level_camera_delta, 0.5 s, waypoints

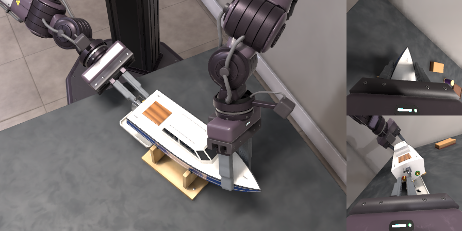R -61 712 493, 72 27 -64, -69 28 -67, 12. L 123 682 306, 10 82 -56, -60 -40 -70, 56. Camera 781, 1 85 53, 100 -1 0

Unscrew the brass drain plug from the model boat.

R502497502596535415500 L500500500500500500494
